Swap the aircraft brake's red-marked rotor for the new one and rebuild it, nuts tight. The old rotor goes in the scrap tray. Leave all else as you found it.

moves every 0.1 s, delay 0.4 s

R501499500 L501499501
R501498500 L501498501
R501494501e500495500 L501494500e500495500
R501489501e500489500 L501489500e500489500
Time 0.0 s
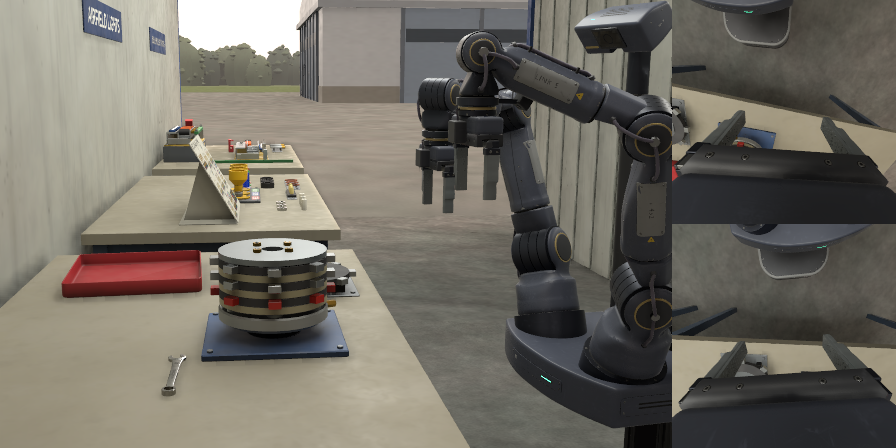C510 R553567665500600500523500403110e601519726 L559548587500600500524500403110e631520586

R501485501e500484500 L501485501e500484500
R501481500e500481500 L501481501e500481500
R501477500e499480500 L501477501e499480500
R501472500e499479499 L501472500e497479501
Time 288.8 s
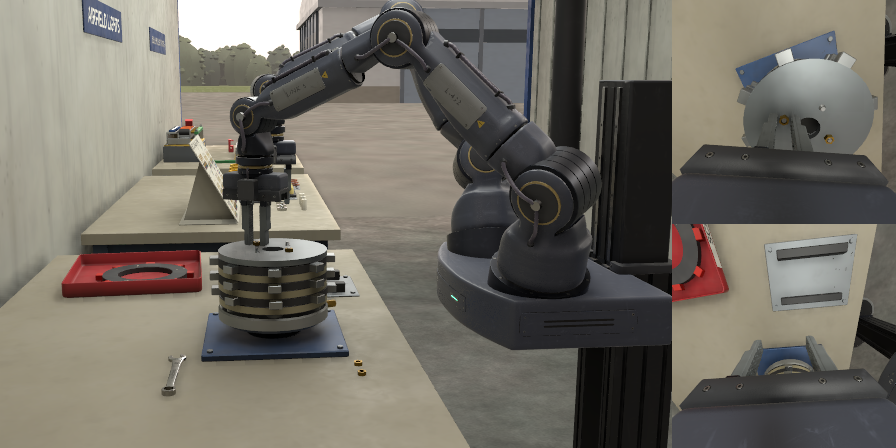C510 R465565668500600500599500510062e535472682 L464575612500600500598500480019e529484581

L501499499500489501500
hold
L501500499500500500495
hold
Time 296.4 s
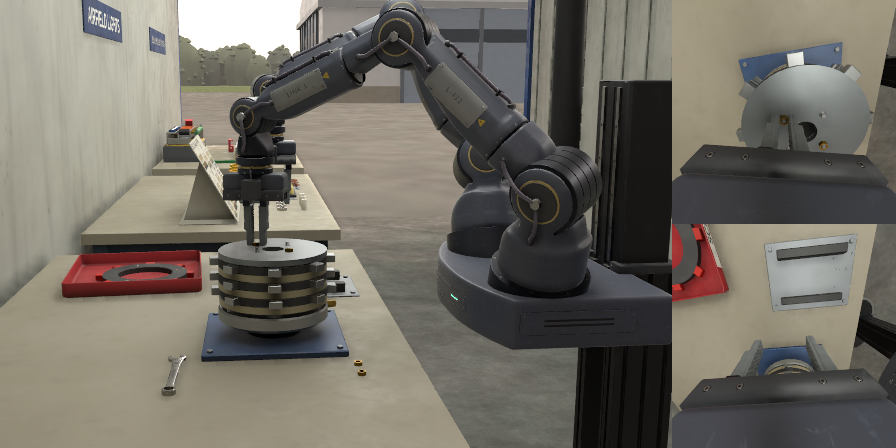C510 R465565668500600500599500510062e535472682 L464575612501600500597499477012e529484583

L501500499500554500500
L501499499500555500500
L501499499500555500500
L501499498500556500500
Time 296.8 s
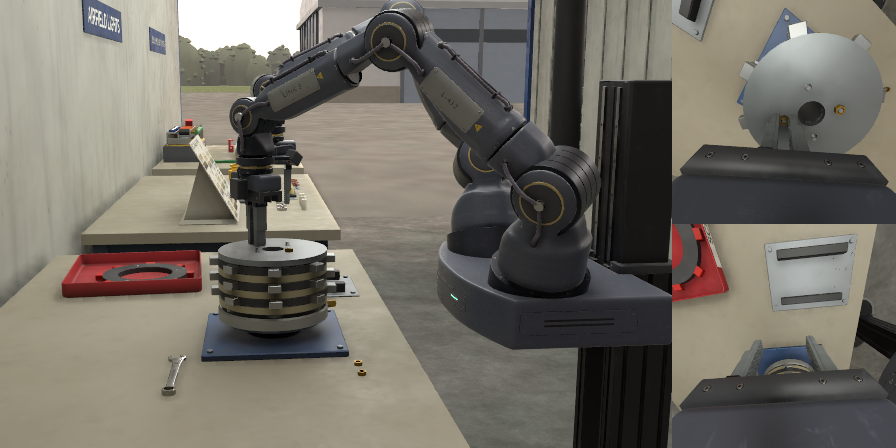C510 R465565668500600500599500510062e535472682 L464575612500600499547499412012e526485576

L501499498500555500500
L501499498500555500500
L501499499500555500500
L501499499500554500500
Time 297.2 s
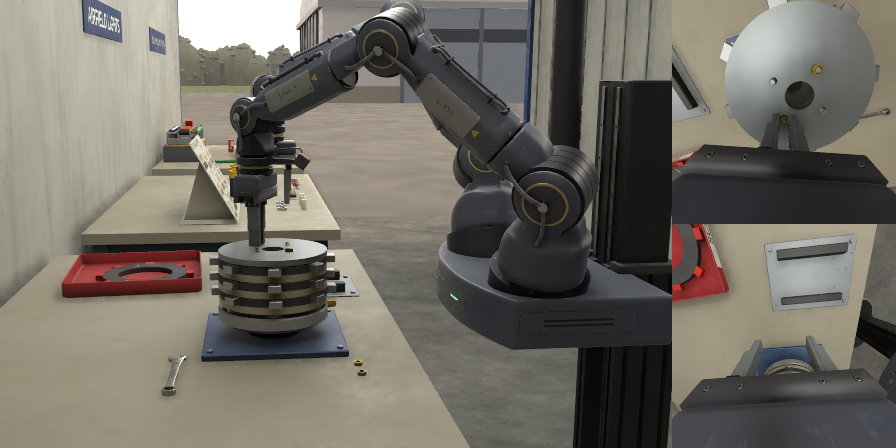C510 R465565668500600500599500510062e535472682 L464575612500600499467499406012e523486571

L501499499500555500500
L501499499500556500500
L501499499500553500500e491511487
L501499499500549500500
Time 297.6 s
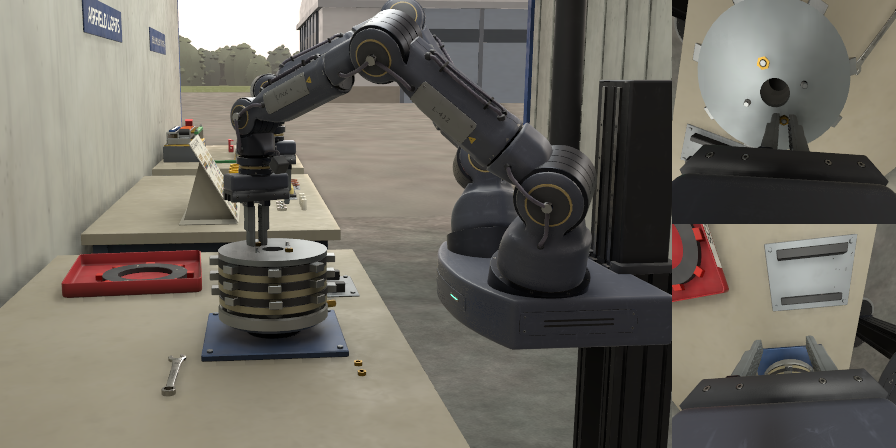C510 R465565668500600500599500510062e535472682 L464575612500600499408499461012e520488565

L501499499500541500500
L501499499500524500500
L501499499
hold
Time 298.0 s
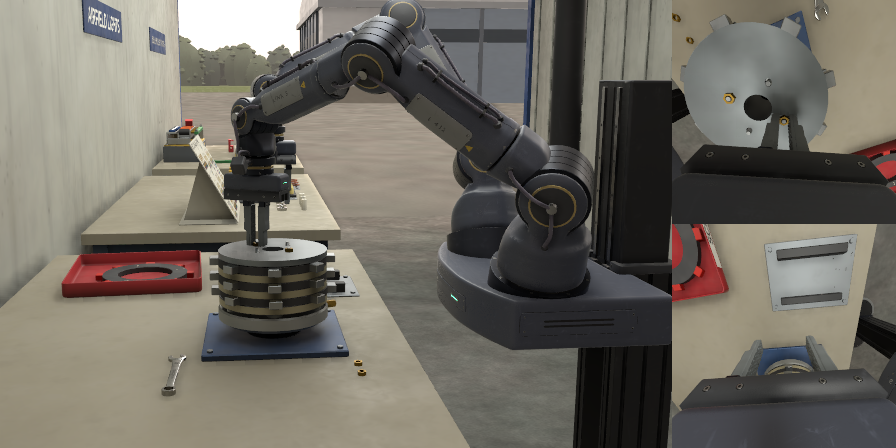C510 R465565668500600500599500510062e535472682 L464575612500600500409500542012e517491560

hold
L501499499500500500510
L501499499500500500508
hold
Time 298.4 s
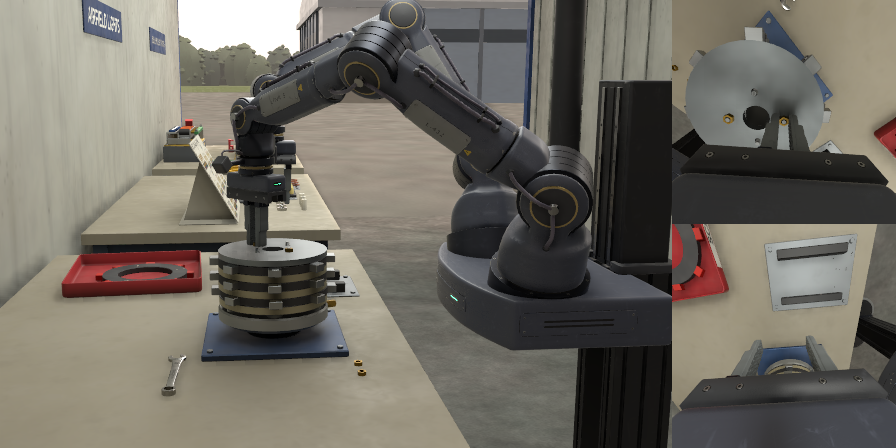C510 R465565668500600500599500510062e535472682 L464575612500600500425500567013e515493557

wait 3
L502494499
L502484499
L508482492501495500503
L520488478501485500500
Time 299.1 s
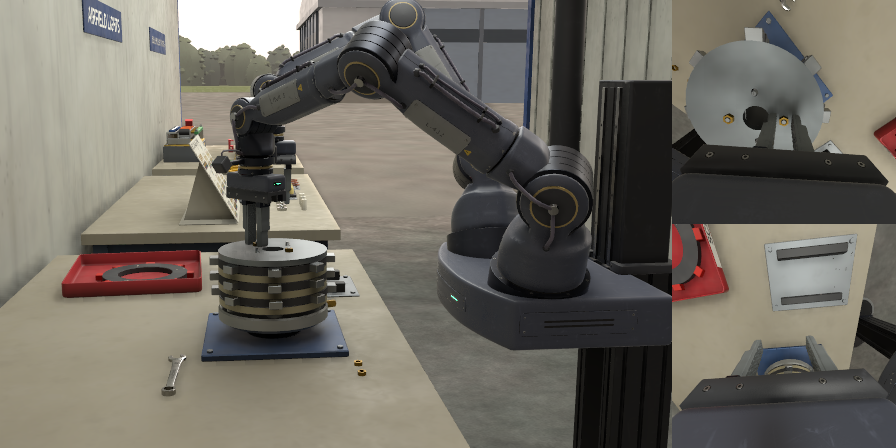C510 R465565668500600500599500510062e535472682 L464575612500600500425500567021e515493557

L529494466500478500500
L533497461500474500500
L534499462500473500500
L534500461500474500500
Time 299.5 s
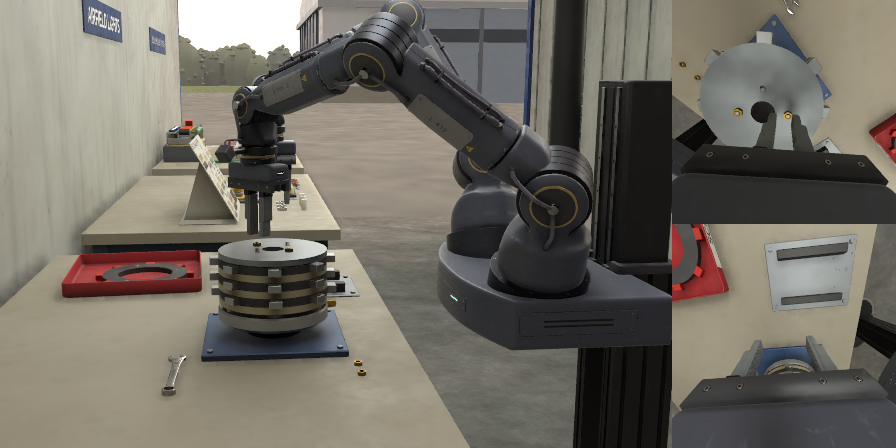C510 R465565668500600500599500510062e535472682 L466570610500600500421500562021e517490556

L534500461500473499500
L534499461500473499500
L535499461500473500500
L535500460500473500500
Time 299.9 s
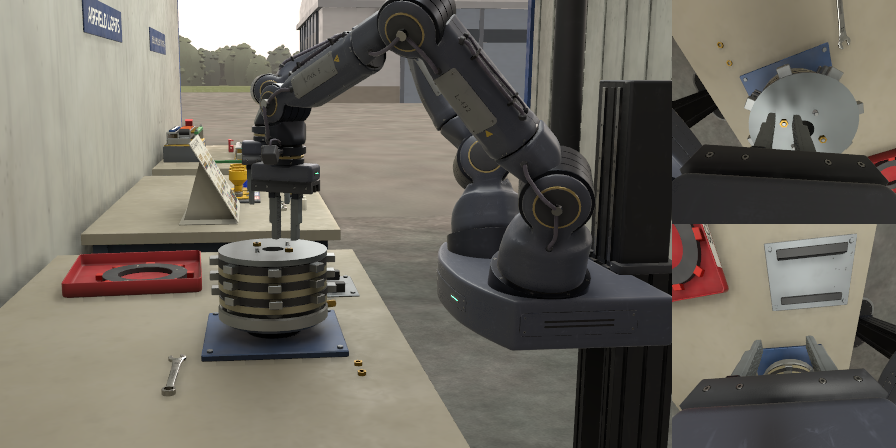C510 R465565668500600500599500510062e535472682 L480569593499600500404499527024e529478544

L534505462500472499500
L533512462500470499500
L528522469500470500500
L522534475499469500500
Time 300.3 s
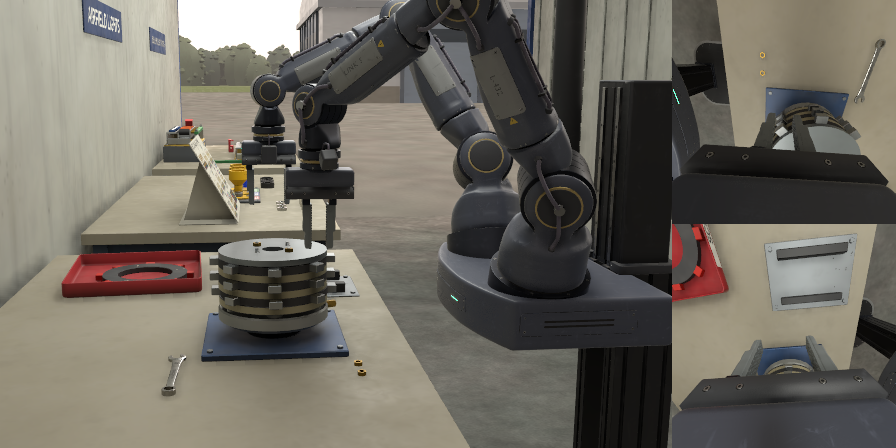C510 R465565668500600500599500510062e535472682 L495569576499600500401499486024e545469535

L514542484499472499500
L508547492500476499500
L504549497500478500500
L502548499500480501500
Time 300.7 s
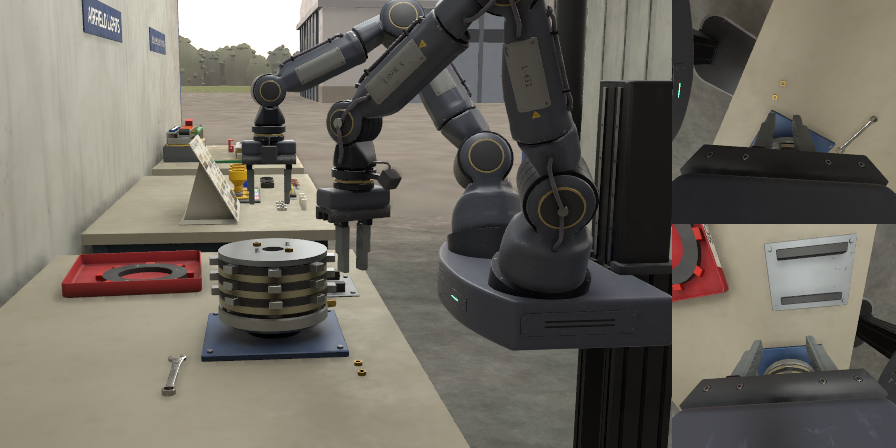C510 R465565668500600500599500510062e535472682 L508577560499600500418499443024e557465529

L501542500500483501500
L501532500500487500500
L501519500500492500500
L501507499
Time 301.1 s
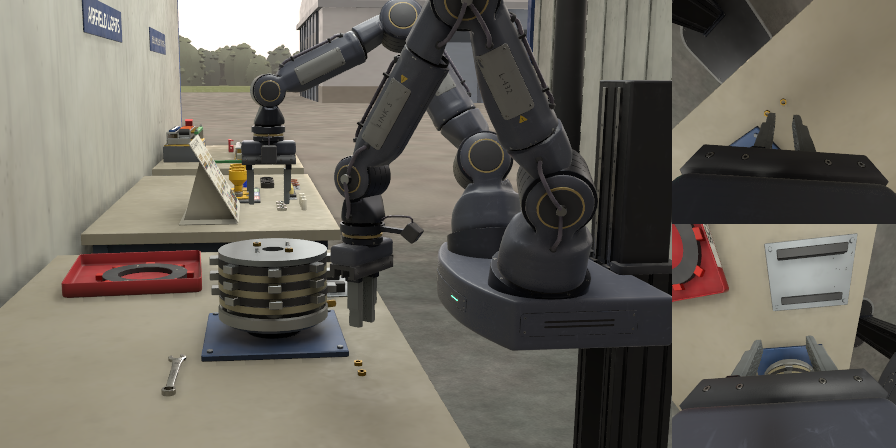C510 R465565668500600500599500510062e535472682 L511598557500600500444500417024e544470533

hold
hold
hold
hold
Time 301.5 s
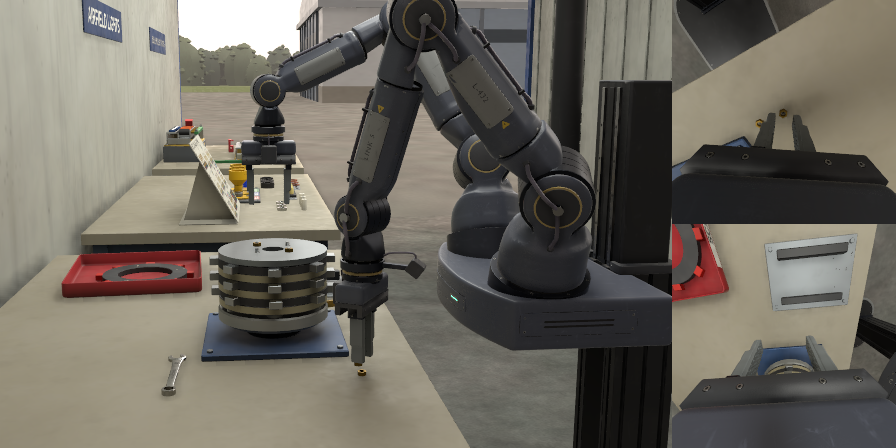C510 R465565668500600500599500510062e535472682 L511611557500600500459500409024e531477541

hold
L500500501
L500500502
hold
L501499500
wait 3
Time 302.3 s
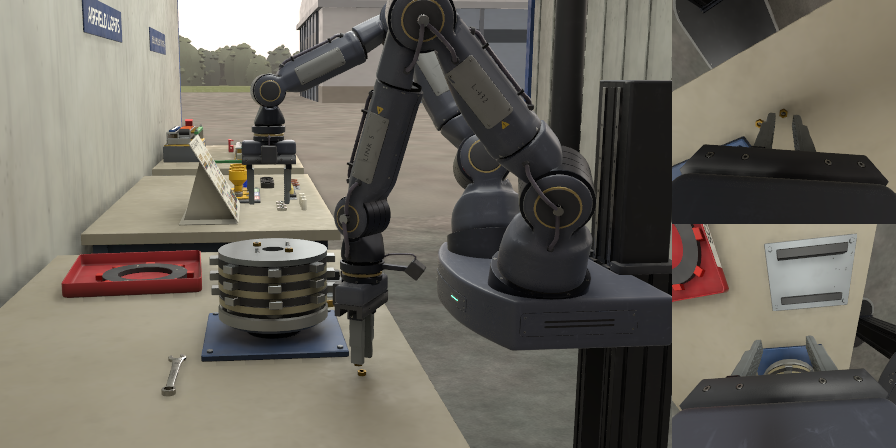C510 R465565668500600500599500510062e535472682 L510611557500600500459500409024e530478542

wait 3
L501506500500499500500
L502513500
L501514499
L501511500
L501506500
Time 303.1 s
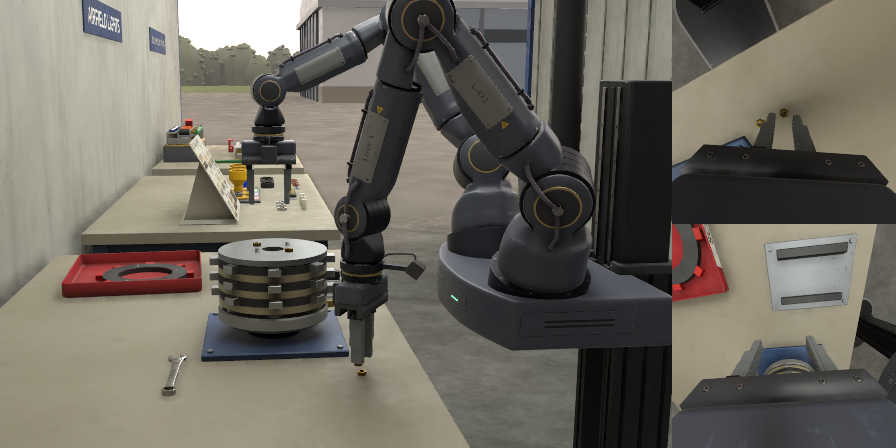C510 R465565668500600500599500510062e535472682 L510611557500600500459500409024e530478542

hold
hold
L502500499500500501485
hold
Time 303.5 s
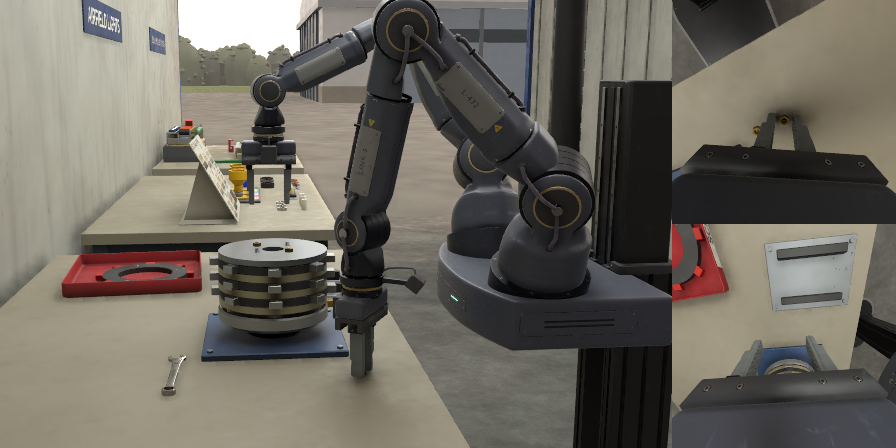C510 R465565668500600500599500510062e535472682 L511617557500600500460500409024e525482545

L501499500
hold
hold
hold
hold
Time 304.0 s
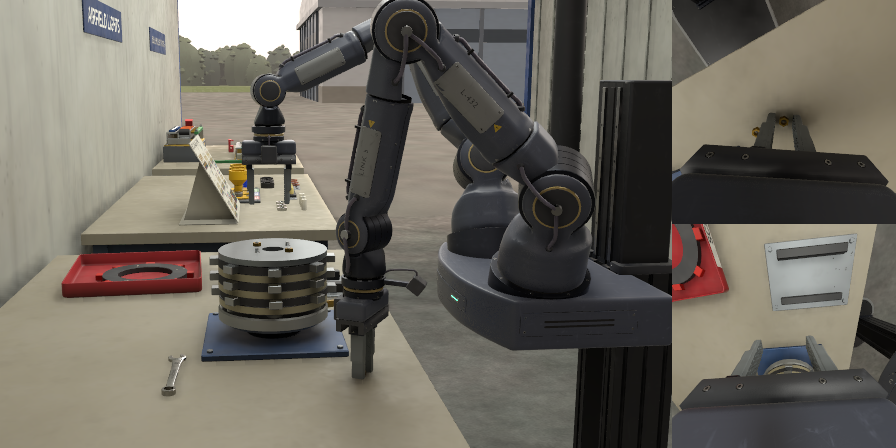C510 R465565668500600500599500510062e535472682 L511617557499600500460500409024e525482546

hold
hold
L501500500500500500495
L501500500500500500504
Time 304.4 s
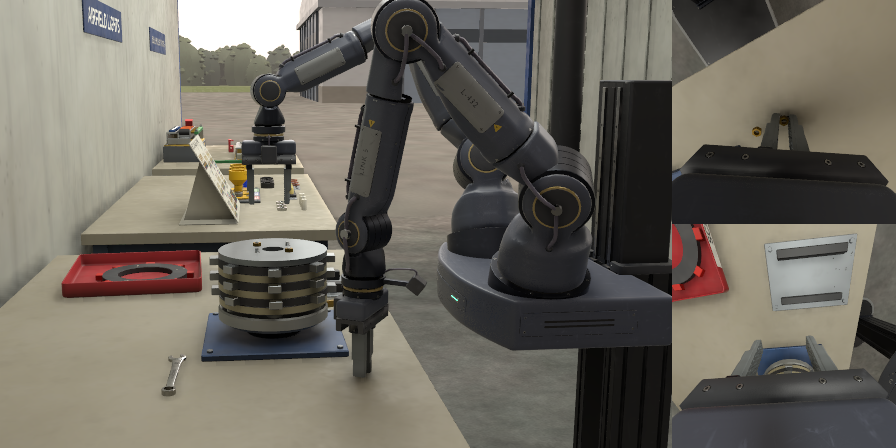C510 R465565668500600500599500510062e535472682 L511617557500600500460499409013e525482546

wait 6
L501490500500498500500
L501478500500495500500
L501465500500488500500
L501456499500481500500
L501451500500477500500
L501450501500475499500
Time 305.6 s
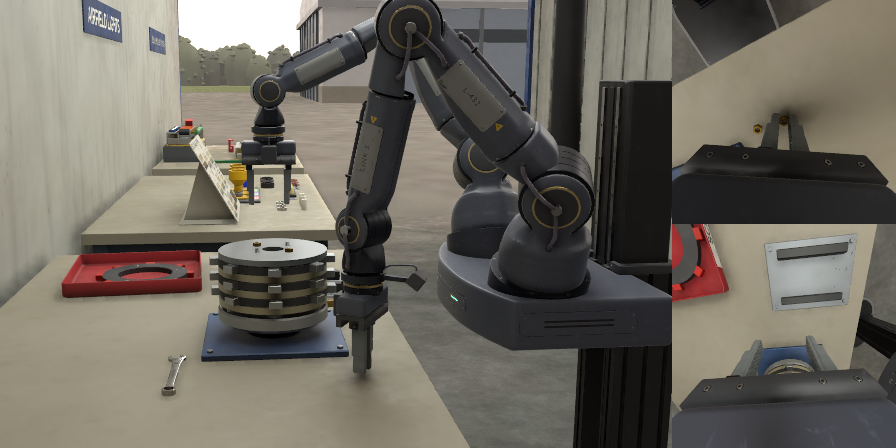C510 R465565668500600500599500510062e535472682 L511614557500600499462499408012e527481546

L498449504500471499500
L495451509500468500500
L490457518500462500500
L484464528500457500500
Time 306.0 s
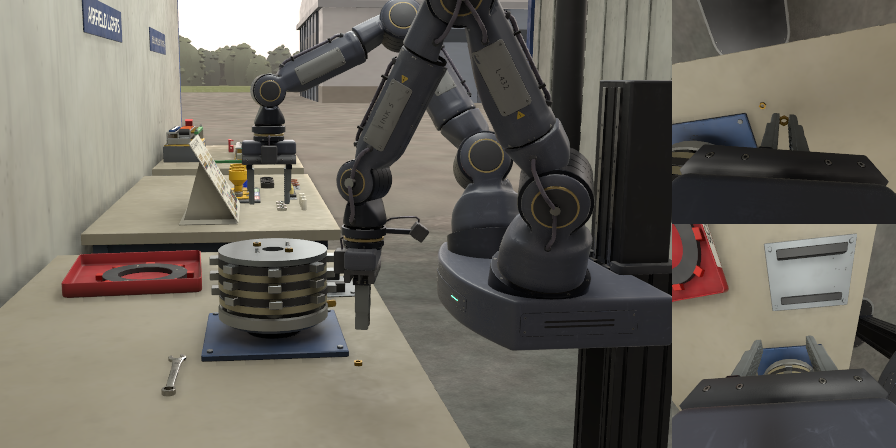C510 R465565668500600500599500510062e535472682 L511594557499600499490499400012e543469540

L478476536500455500500
L476487541500456500500
L475495544500458500500
L475499544500460501500
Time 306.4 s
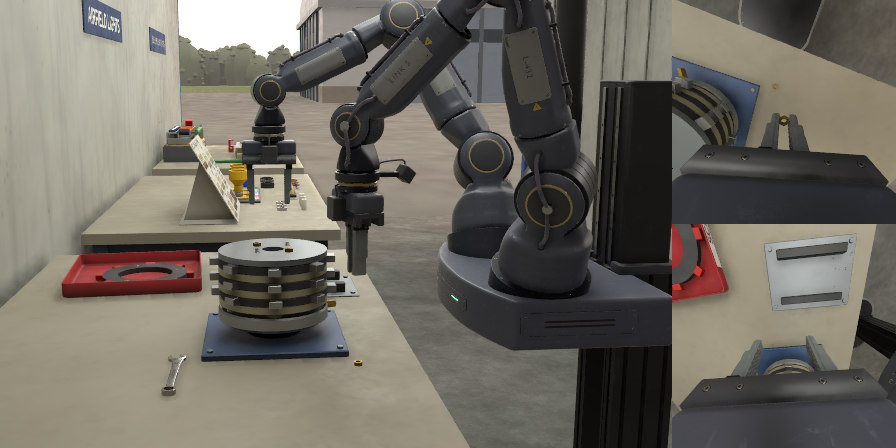C510 R465565668500600500599500510062e535472682 L507574563500600500542499409012e559462539

L475500543500460501500
L475499543501460501500
L475499543501460501500
L476500542500462501500
